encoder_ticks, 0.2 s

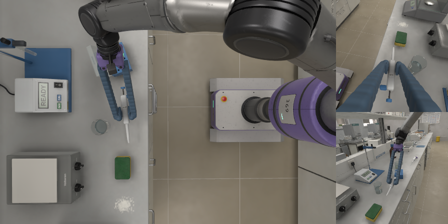R joints 17 55 79 40 66 44, 823 13 92, -2 62 -78, 100 8 4, 25. Torso joints 278. Camera 670 3 1028, -2 1 -100, -100 0 2
2240,2678,2942,2504,2804,2553,25,278

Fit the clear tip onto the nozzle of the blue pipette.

2200,2602,2978,2401,2730,2584,1,278
